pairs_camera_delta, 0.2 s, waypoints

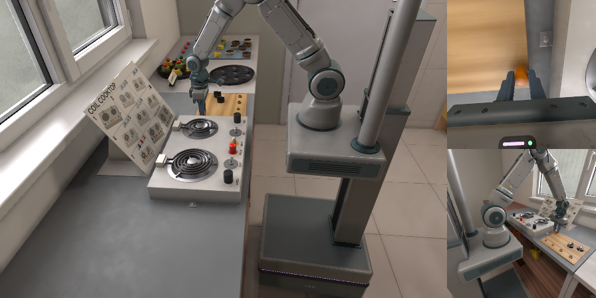R -88 -154 1258, 5 80 60, -12 60 -79, 23. Base. Camera 668, -4 -80 -60

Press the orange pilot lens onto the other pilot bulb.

position x=+4 y=-18 z=-27 rotation rx=-0.1 ry=-0.1 rz=+0.1 grip=-4 | base forward=+0 left=+0 turn_left=+0.0
